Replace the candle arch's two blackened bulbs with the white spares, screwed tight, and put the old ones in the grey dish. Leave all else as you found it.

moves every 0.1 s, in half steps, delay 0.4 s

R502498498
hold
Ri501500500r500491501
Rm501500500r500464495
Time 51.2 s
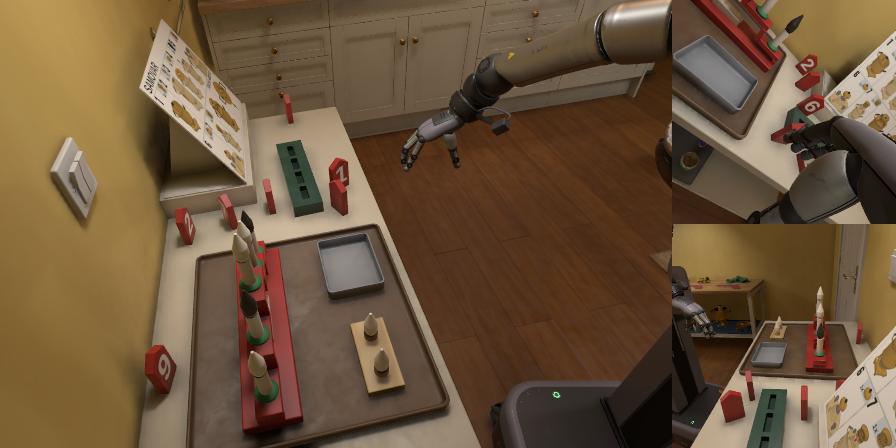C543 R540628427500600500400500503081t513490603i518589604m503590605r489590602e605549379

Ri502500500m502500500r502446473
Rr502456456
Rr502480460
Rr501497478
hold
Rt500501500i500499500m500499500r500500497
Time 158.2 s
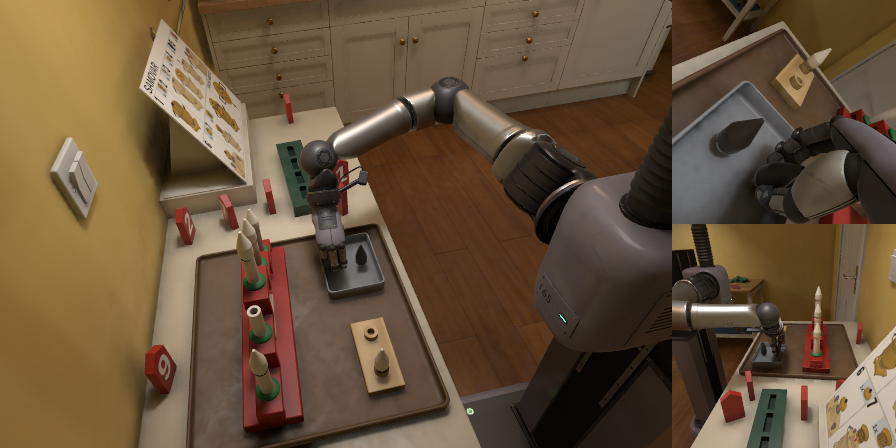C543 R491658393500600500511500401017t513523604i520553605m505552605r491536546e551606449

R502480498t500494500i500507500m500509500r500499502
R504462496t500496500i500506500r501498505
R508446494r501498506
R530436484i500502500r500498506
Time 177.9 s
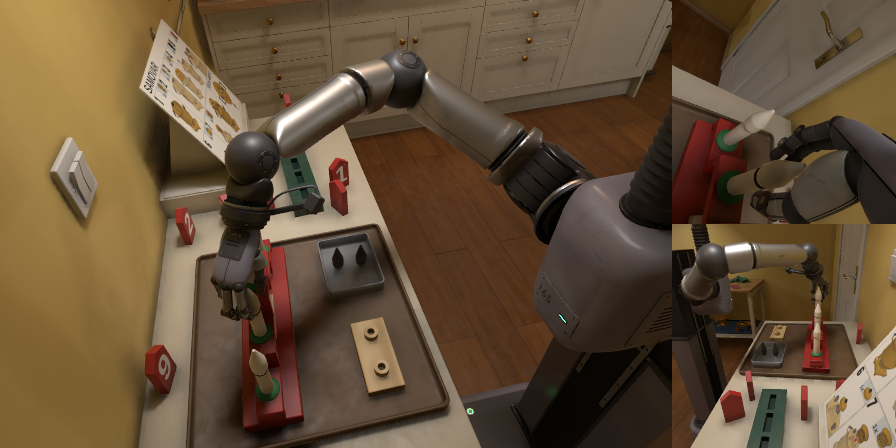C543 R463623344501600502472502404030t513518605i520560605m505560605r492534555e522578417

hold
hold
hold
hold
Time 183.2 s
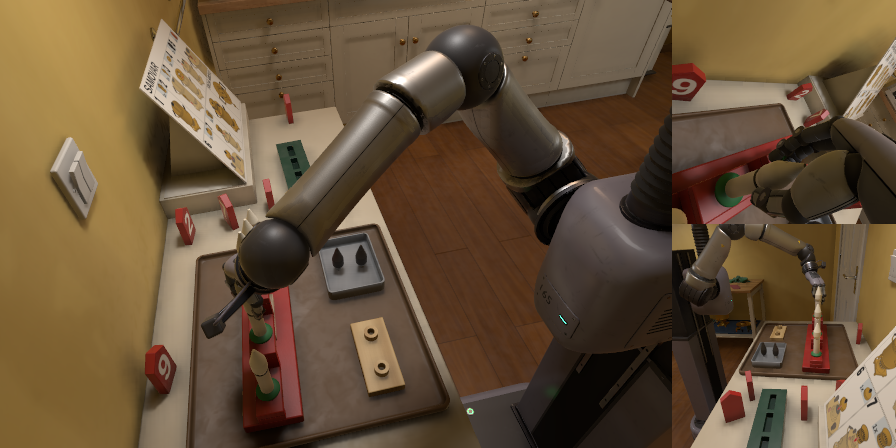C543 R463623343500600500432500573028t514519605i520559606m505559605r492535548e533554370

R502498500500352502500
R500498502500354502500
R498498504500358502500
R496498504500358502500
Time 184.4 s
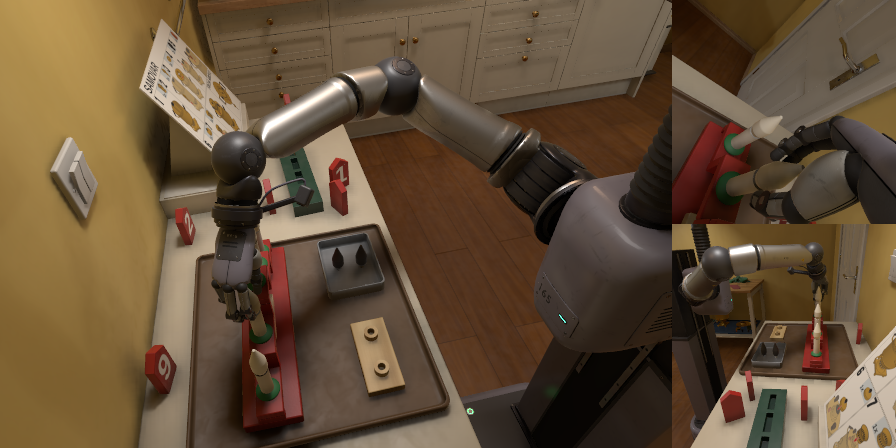C543 R463623344500600502490502401030t513518605i520560606m505560605r492534555e519580415

hold
hold
R502498498500498502500
hold
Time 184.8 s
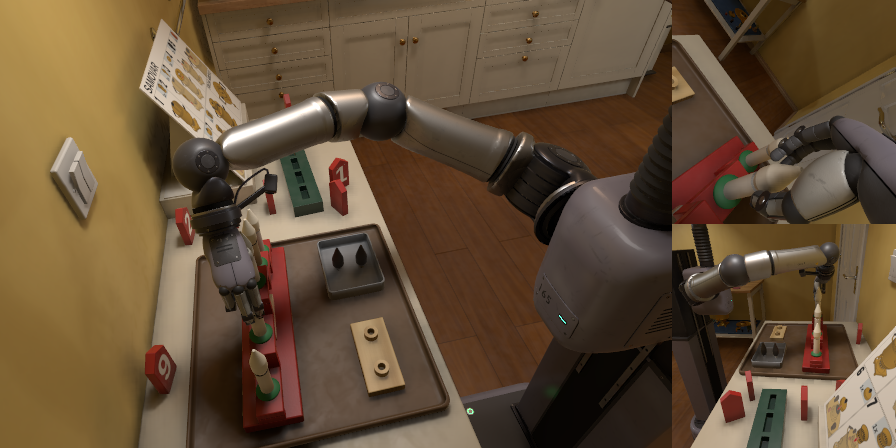C543 R463623343500600500533500406030t513518605i520560606m505560605r492534555e513585406

hold
Rt499504500i500497500m500497500
R502498498502502500500t499506500i500494500m500495500
Rt500506500m500495500
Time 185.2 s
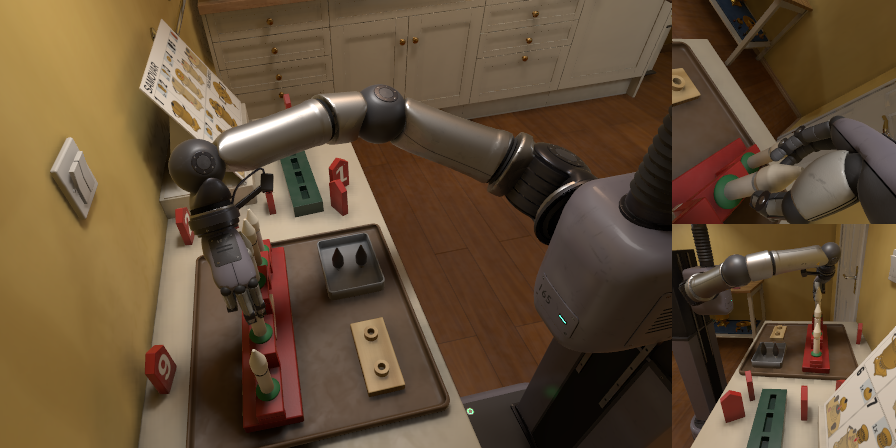C543 R463623343500600500537500407030t513518605i520560606m505560605r492534555e512586405

Rt500506500i500494500m500495500
R502500498500502500500t500503500i500495500m500495500
R502500498500504500500t500506498i500497499m500497499
R502500498500510500500t501517494i499493497m500493497r500500498
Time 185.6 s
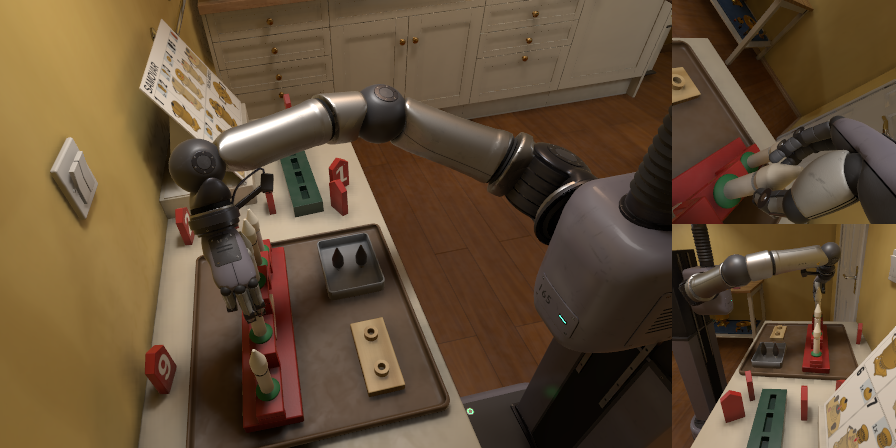C543 R463623343500600500536500407023t512522605i520557606m505557605r492534555e512586405

R502502498500518500500t503526489i498489495m499489494
R502502498500536500500t503527488i498488495m499488494r500500497
R502502498500550500500t503527489i498487495m499487494
R502502498500556500500r500500498
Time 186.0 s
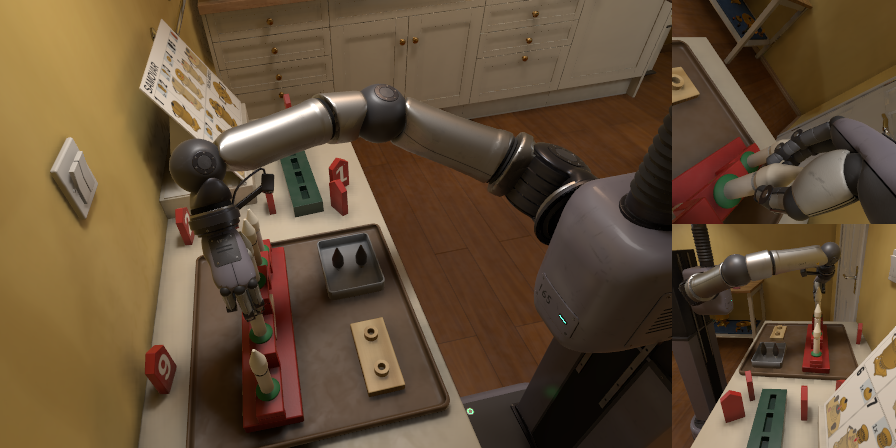C543 R463623343500600500535501406018t513523605i520553606m505554605r492534555e512586405

R502502498500552500500r500500498
R502502500500548500500r500500498e522490536
R502502500500544500500
R502502500500544502500r500500498
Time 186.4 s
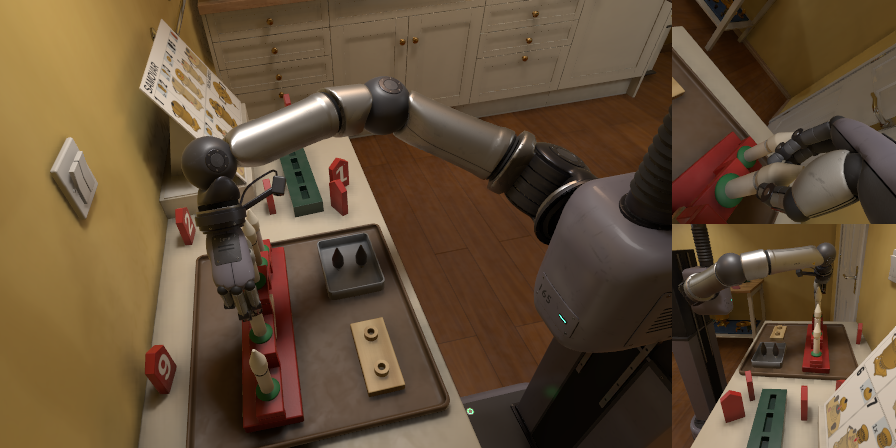C543 R463623344500600501517501402015t513525604i519552605m505553605r492534552e514584408

R502502500500548502500
R502502500500574500500
R502502500500604500500r500501498
R502502498500626500500e554408490
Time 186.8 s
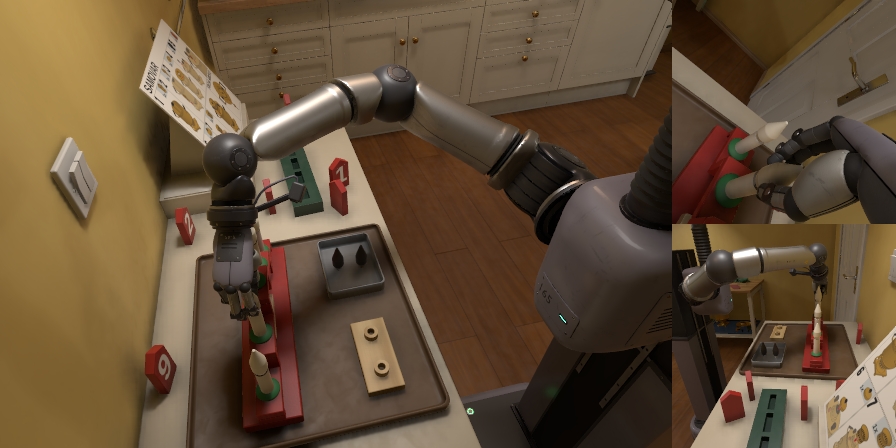C543 R463623344500600500492500400015t512526604i520552605m505553605r492534550e518582414

R502502498500636502500
R502502498498632502500
R502502500498626502500r499501499e553390398
R500502500498612502500
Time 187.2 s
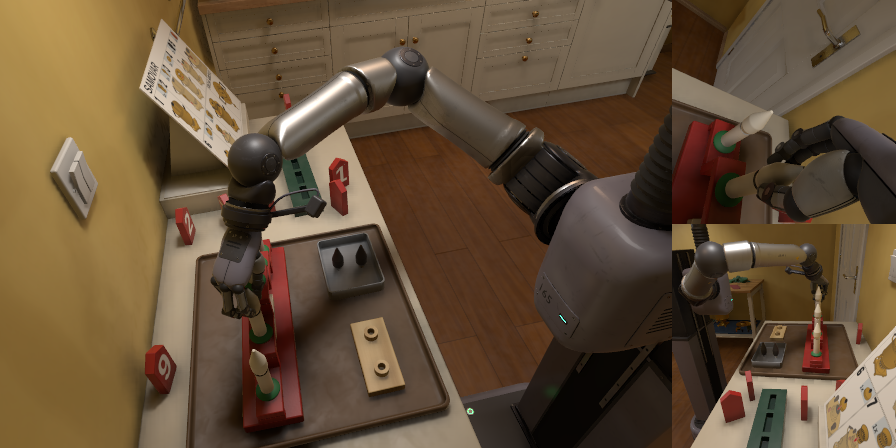C543 R463623343500600501453501412015t512526604i520552605m504553605r492534548e522577417

R500502500500600502500
R500502500500586502500e523456406
R500502500502572502500
R502502500502556502500
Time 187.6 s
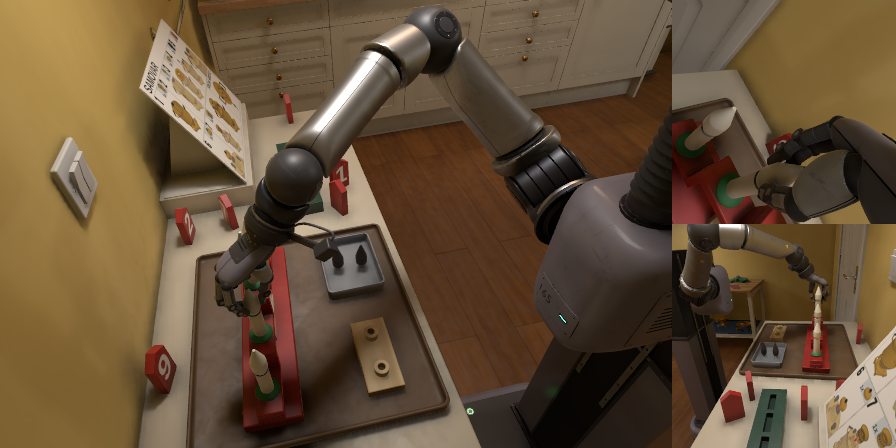C543 R463623343501600500408501461015t511526604i520552605m504554605r491535547e531560409

R502502500502540500500
R502502500502530500500
R502502500502524500500
R502502500502522500500
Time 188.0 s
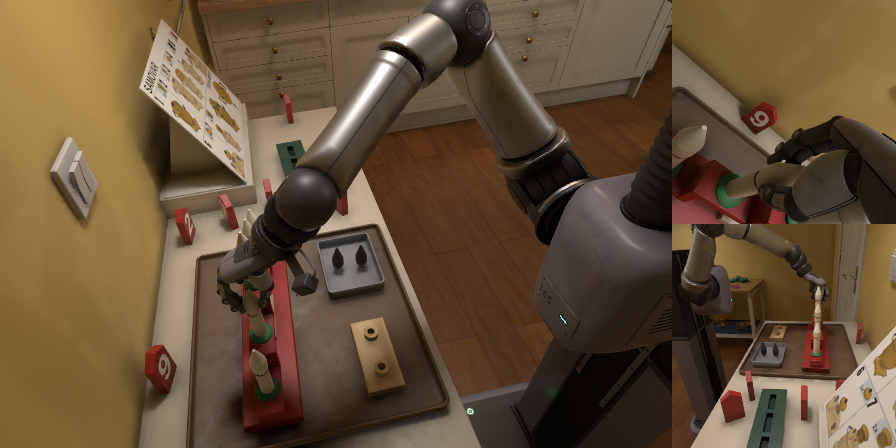C543 R463623343500600500400500504015t512526604i520552605m504554605r491536547e535551394

R502502500502522500500
R502498500500500500500
Rt506526489m500486494r500501500
hold
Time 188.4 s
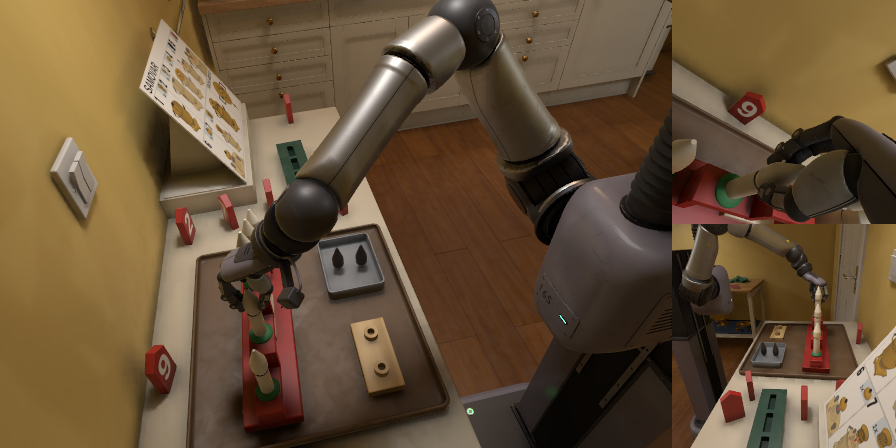C543 R463623343499600500402499521015t512526604i520552605m505554605r491536547e536550388

hold
hold
hold
R502500500500508500500
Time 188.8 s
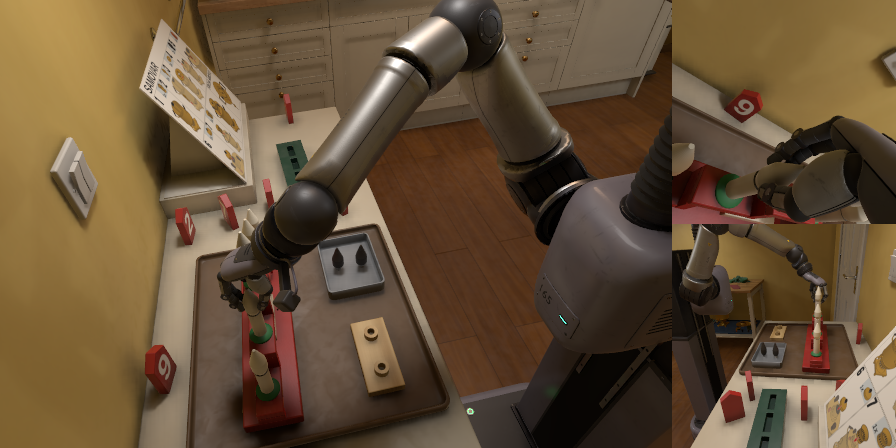C543 R463623343499600500403499523015t512526604i520552605m505554605r491536546e536550387

R502502502500516498500
R502502502500522498500
R502502502502526500500
R502502502502526500500
R502502502500526500500
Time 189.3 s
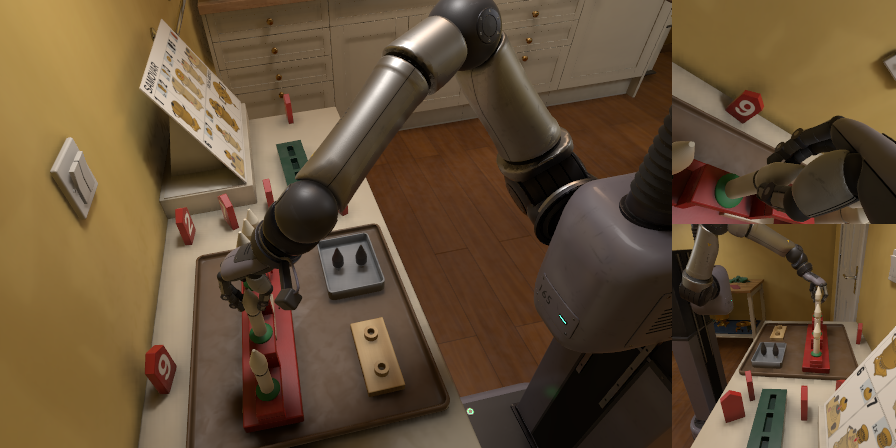C543 R463623343499600500403499523015t512526604i520552605m505554605r491536547e536550387

R502502502500528500500
R502502502500528500500
R502502502500528500500e494506478
R502502502500526500500
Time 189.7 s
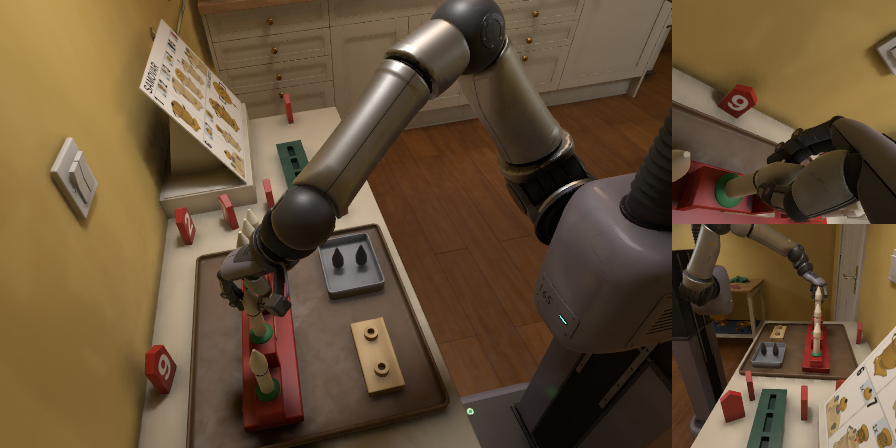C543 R463623343500600500406500534015t512526604i520552605m505554605r491536547e536550383

hold
R502502502500512500500
hold
hold
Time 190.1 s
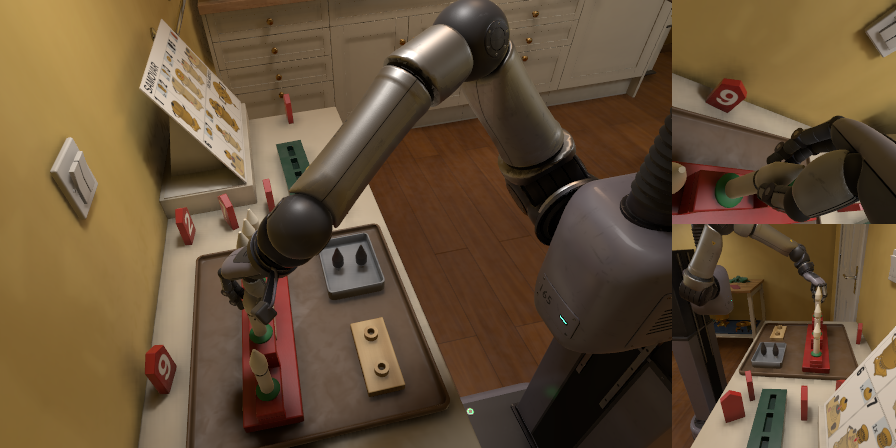C543 R463623343500600500412500547015t512526604i520552605m505554605r491536547e536550379

hold
R502498500500500500500
hold
hold
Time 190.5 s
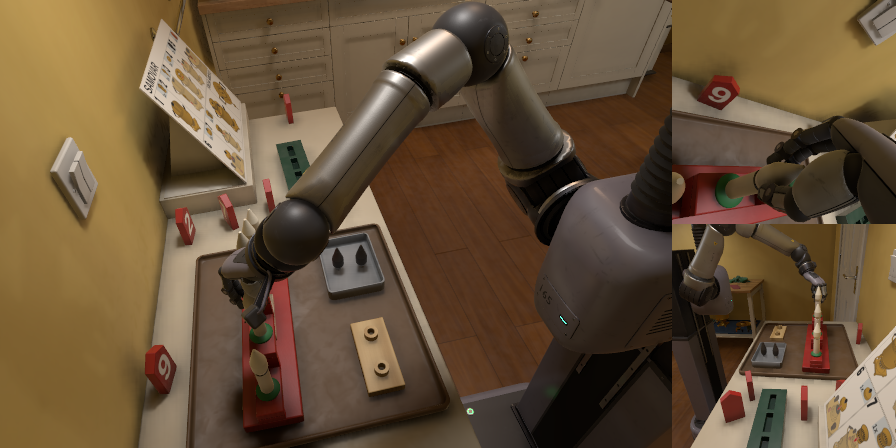C543 R462623343499600500416500554015t511526604i520552605m505554605r491536547e536550378

Rt507526488i498486495m499486493
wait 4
Rt507525490m500487494
R500500500t503512496i498494498m500493497
R500502500500498500500t500499500i500501500m500501500
R502502500502492500500t500499500i500502500m500502500
R502502500502482498500t500498500i500503500m500503500
R502500500502466498500t500497500i500504500m500504500
R502498500500448500500t501494500i500506500m500506500r500499502
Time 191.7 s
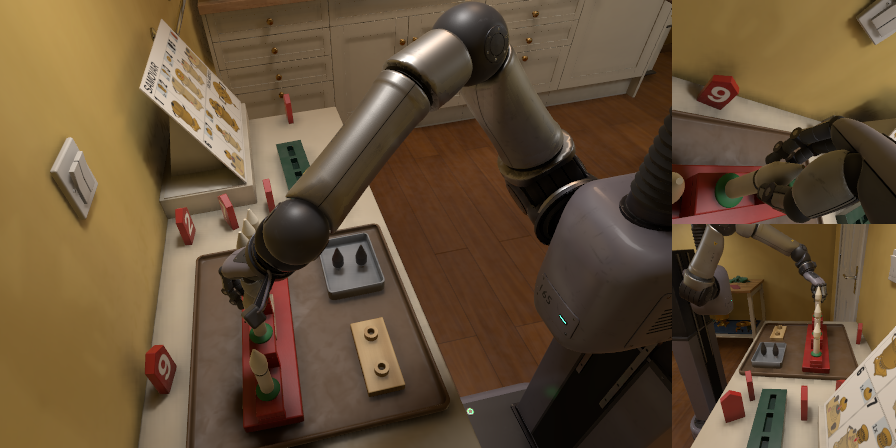C543 R463623343499600500416500554015t512525604i521552605m504553605r491536547e536550378

R502496500500432500500i499505500m501504500r501498505
R502496500498422500500r501498506e497506584
R502496498500428500500r500498506
R500498498500442500500r500499504
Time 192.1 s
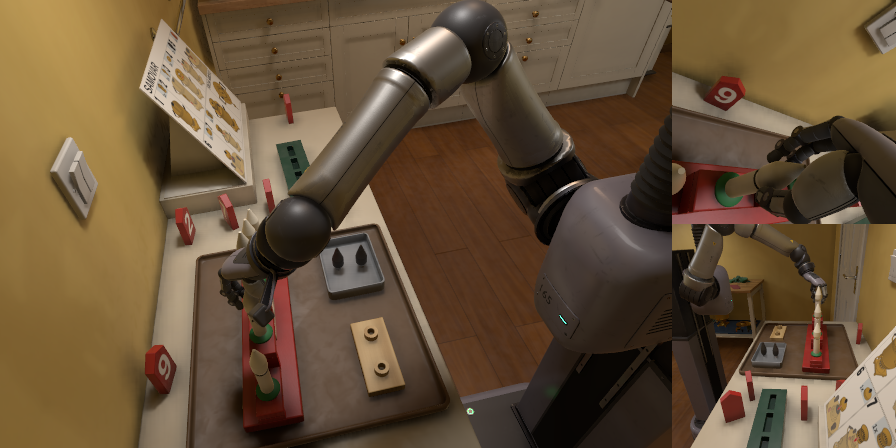C543 R463623343500600501410500544022t511522604i521556605m504557605r491536547e536550379

R500498498500464500500
hold
R502498498500492500500r500500501
hold
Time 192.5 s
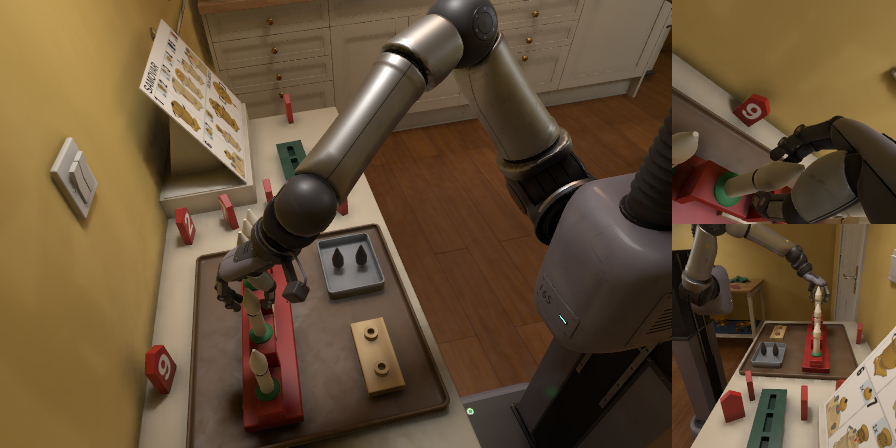C543 R463623344500600500400500508030t512518604i520560605m505560605r492534553e536550390

hold
hold
Rt500503500i499497500m500497500
R502498498498502500500t500511500i499490500m500490500
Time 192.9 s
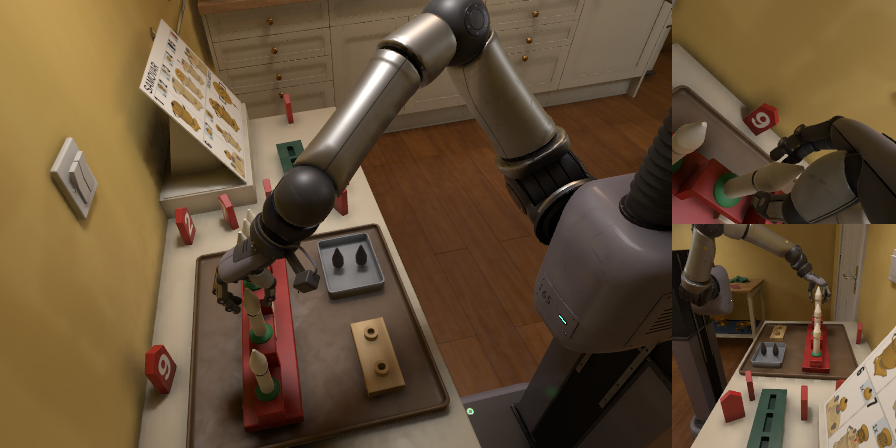C543 R462623343500600501400500496030t512518604i520560605m505560605r492533555e535552395

Rt501506500i499498500m500498500
Rt500501500i500499500m500499500
R500498498500502500500t501503499i500498499m500498499
R500498498500504500500t501514496i499491498m500492498r500501498
R500500498500508500500t503524491i499487496m499487495r500500497
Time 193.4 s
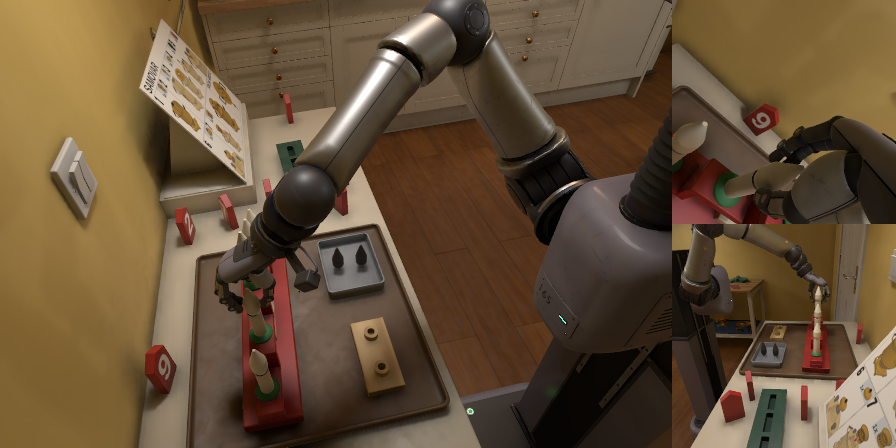C543 R463623343500600500400500496020t512523604i520555605m505555605r492533555e535552395

R502502498500514502500t503526490i498487496m499488495
R502502498500526502500r500500498
R502504498502536500500m500489495r500500498e502492462
R502504500502546500500m500488495r500500498
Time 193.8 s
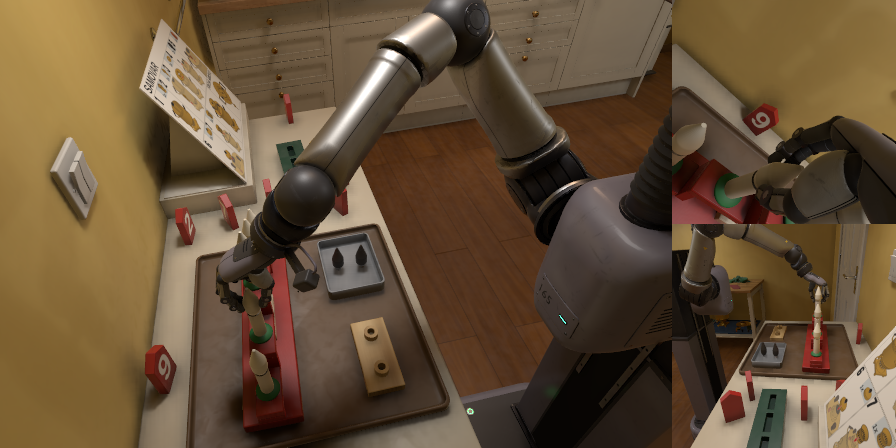C543 R462623343500600500400500498017t512524604i520553605m505554605r492534554e535551395

R502504500502552500500r500500498
R502504500500556500500
R502504502500558500500t508525490r500500498
R502504502500550500500
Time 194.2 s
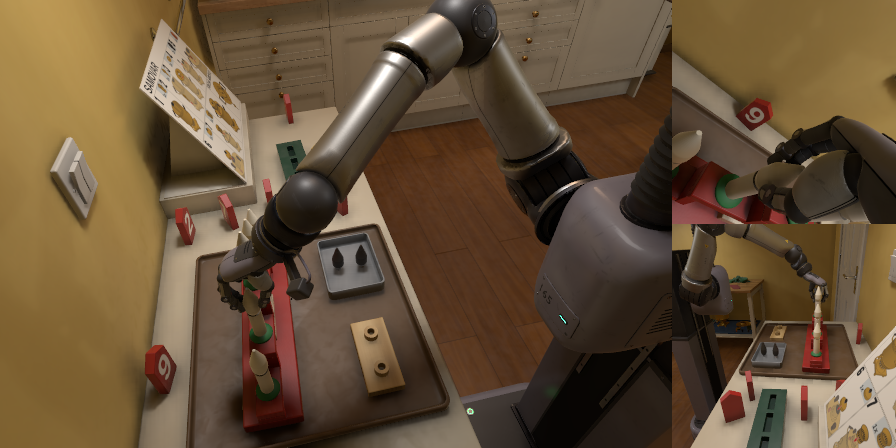C543 R463623343500600500401500511015t511526604i519552605m504553604r492534551e536550391

R502504502500538498500
R502498500500494500500t510525490m500487494r500501499
hold
hold
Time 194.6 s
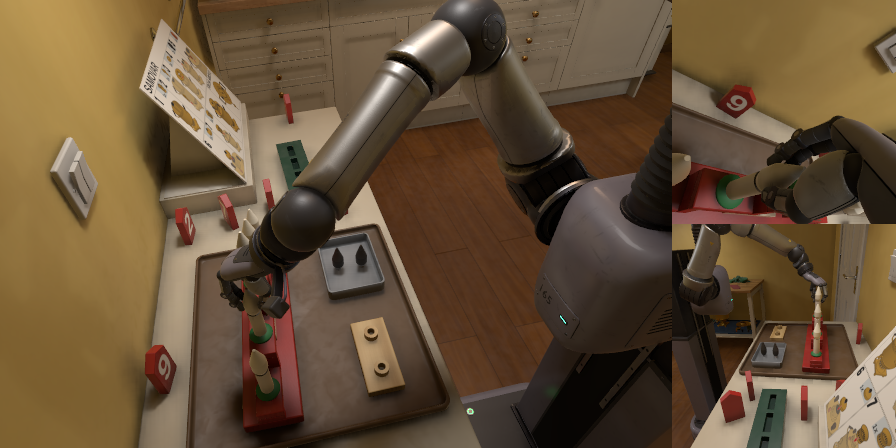C543 R462623343499600500407499538014t508526603i520552605m504554605r492534549e536550383

hold
Rt510525489i498489496r500501499
hold
R502500502500508500500
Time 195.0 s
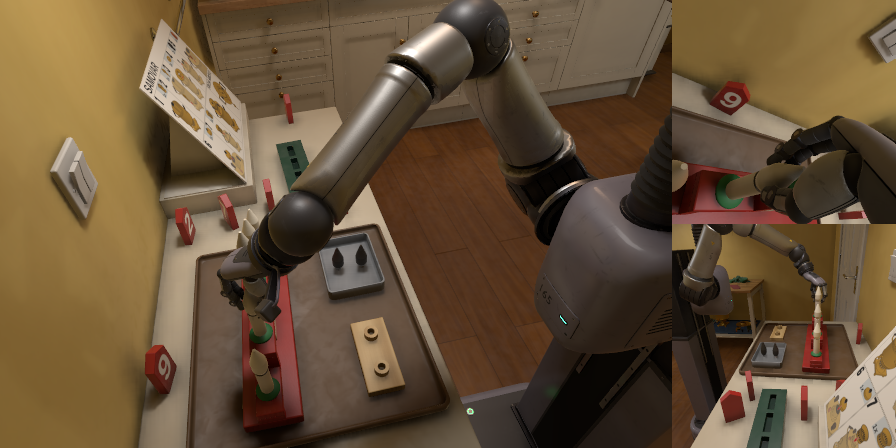C543 R462623343499600500408500540015t509526604i520552605m505554605r492535548e537549381

R502502504502516498500
R502502504502524498500
R502502504502526498500t511525489i498488495
R502502504500520500500
hold
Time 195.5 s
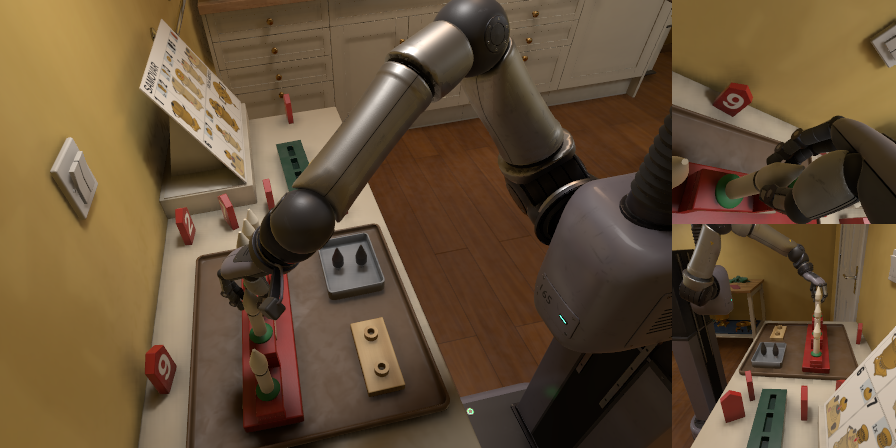C543 R463623343499600500408500539014t510526603i520552605m505554605r492536547e537549381

hold
hold
Rt513525489m500486494
R502498500500500500500
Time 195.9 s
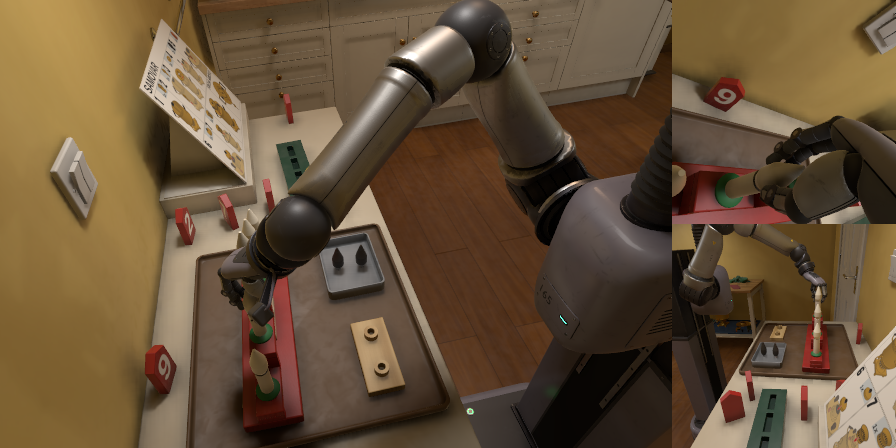C543 R463623343500600500413500549014t509526603i521551604m505554605r492536547e536550378

hold
hold
hold
R500500500t514525489i496487495
Rt512524490
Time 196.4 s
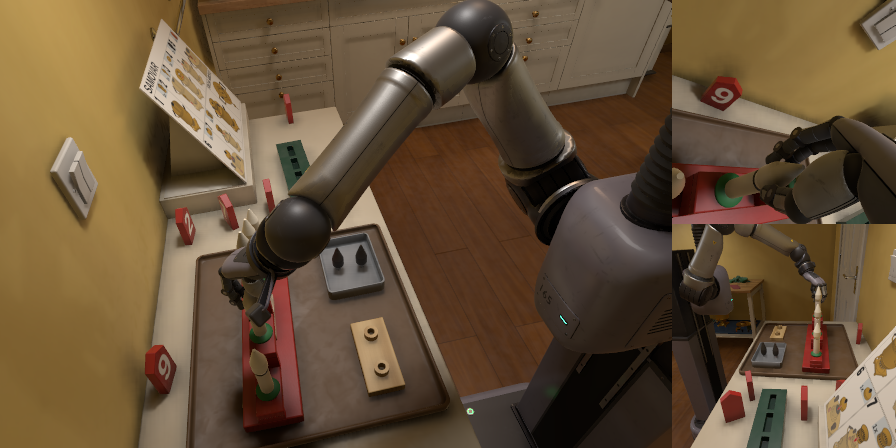C543 R463623343500600500413500550014t510526603i521552604m506554605r492536547e537550378

Rt507512496i498494498m499493497
R500500500500500500500t499500500i501500500m500501500
Rt500499500i501501500m500502500
Rt500498500i501503500m500503500
R502494498500498500500t501497500i500504500m500504500
R502486498t502491500i500509500m500508500r500499502
R502470498t503489500i499510500m500509500r500499504
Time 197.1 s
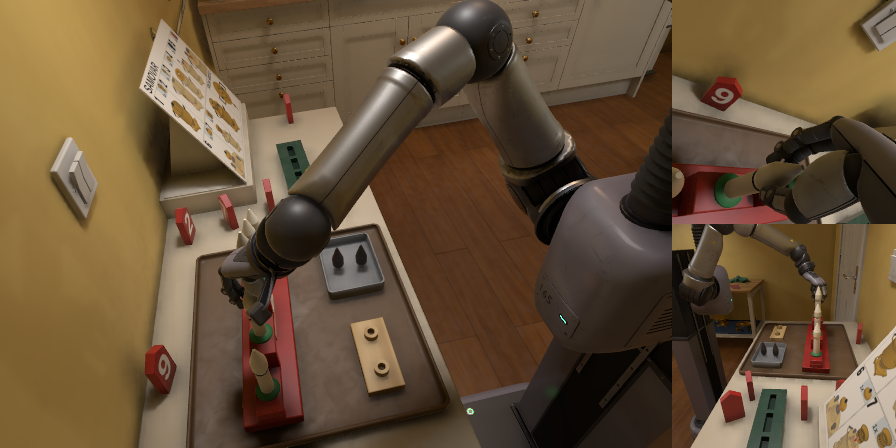C543 R463623344500600500413500550016t509525604i521553605m506554605r492536547e537550378

R502450498500500500500t502492500r500498505
R508426500i498504500m499503500r500499505
R520404500t501499501r500500504
R540392504500502500500r500500503e544474528
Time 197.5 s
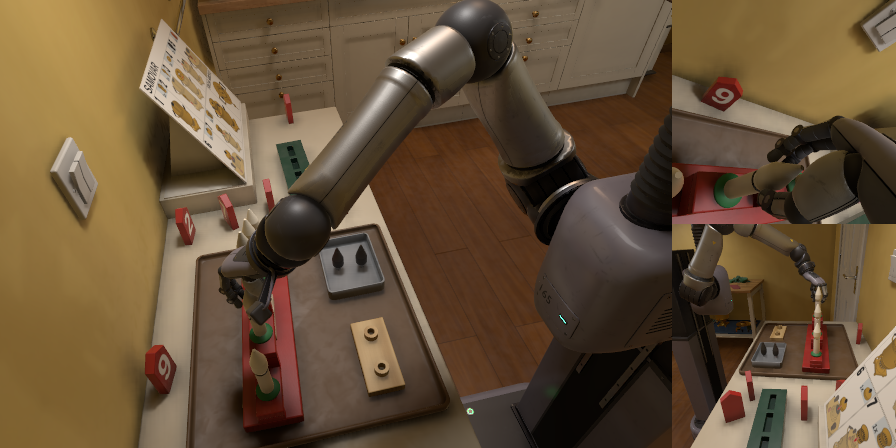C543 R462623344500600500413500549025t510521604i522557605m506559605r492535548e537550378

R562392509
R580414513
R594446515e562474553
R596484515e541486562
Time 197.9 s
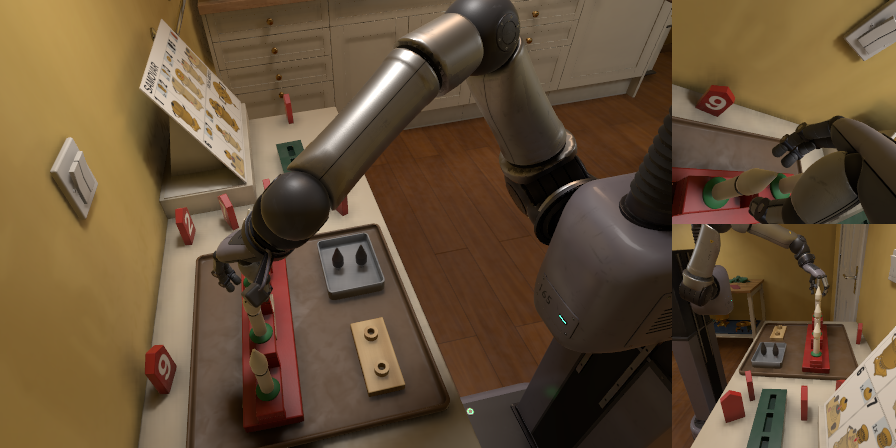C543 R463613344500600500413500549040t512513604i520565605m505565605r492534554e540548380

R590516513e519498570
R570532511e501506560
R550534506e494510544
R530524504e492508526
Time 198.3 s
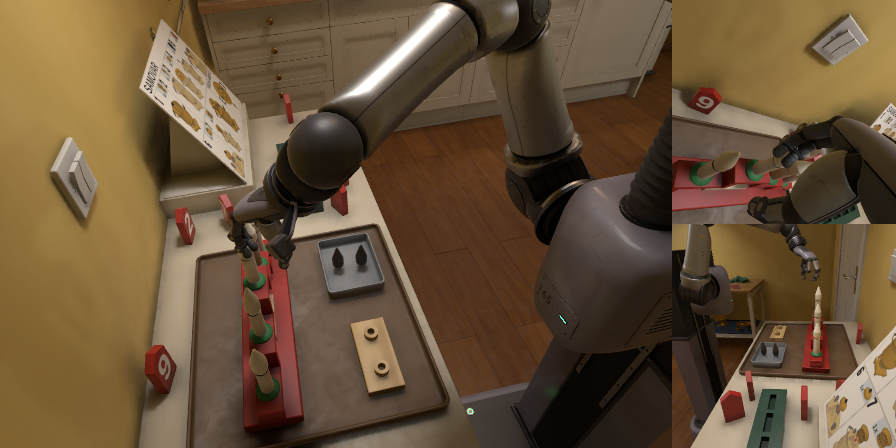C543 R473599345499600500413500550040t512513605i520565605m505565605r492534555e549543386

Re494506514
hold
hold
hold
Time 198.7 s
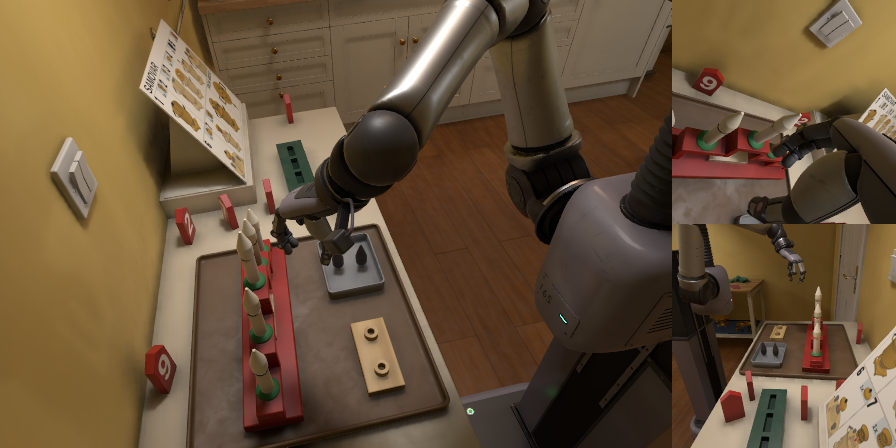C543 R485602347499600500413500550040t512513605i520565605m505565605r492534555e551543395

hold
hold
hold
hold
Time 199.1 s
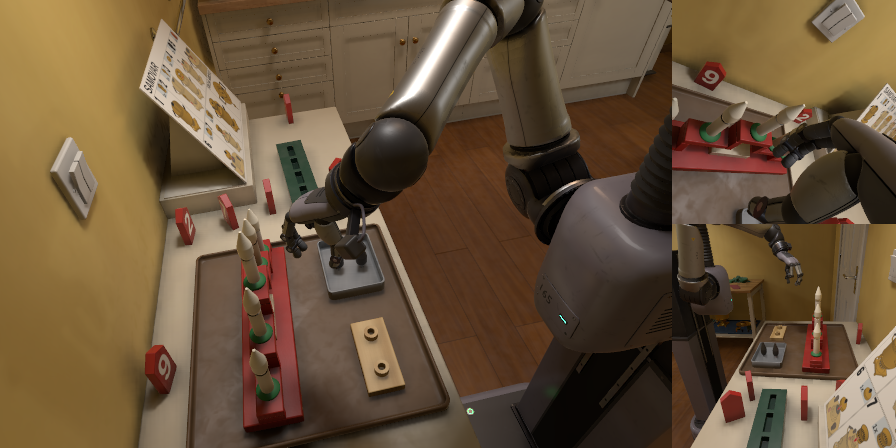C543 R487604348500600500413500550040t512513605i520565605m505565605r492534555e551543397

hold
hold
hold
hold
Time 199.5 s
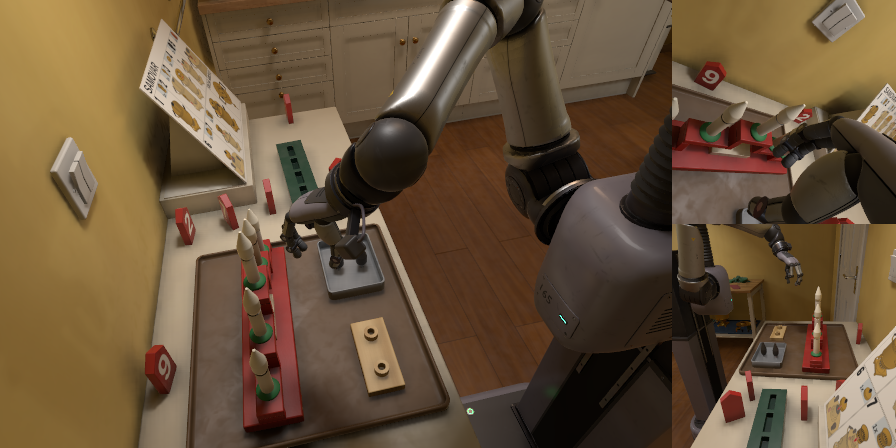C543 R487604348500600500413500550040t512513605i520565605m505565605r492534555e551543397

hold
hold
hold
hold
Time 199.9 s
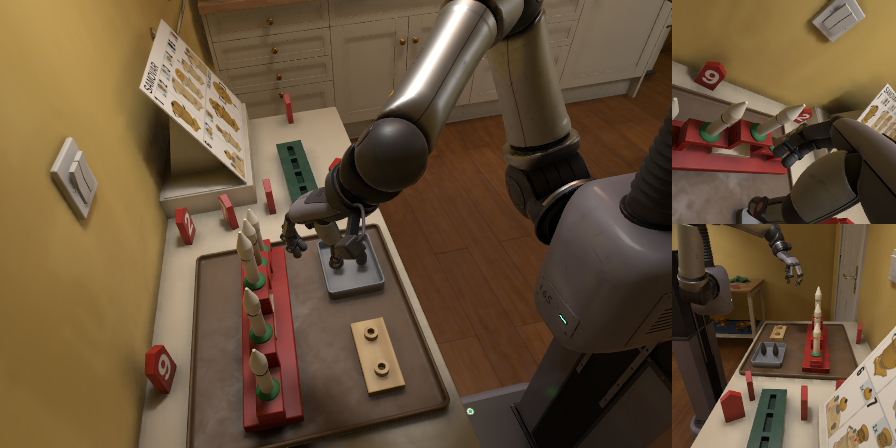C543 R487604348500600500413500550040t512513605i520565605m505565605r492534555e551543397

done
